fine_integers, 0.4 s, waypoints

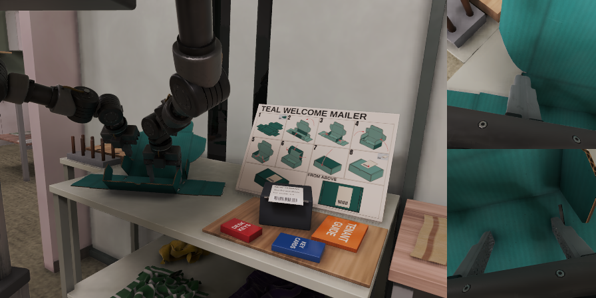R 594 -53 17, 38 3 -93, 9 -100 0, 82. L 651 101 82, 62 3 -78, 5 -100 1, 0. Base. Camera -385 -404 350, 96 16 -22, 17 -99 3
59369,-5342,1743,-30637,-1369,-6003,8152,65090,10136,8217,-29539,-812,-10343,0,0,0,0

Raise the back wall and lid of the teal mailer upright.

59268,-5595,635,-30686,-1378,-5885,8161,60709,9832,7258,-29589,-789,-10102,78,-8,1,1
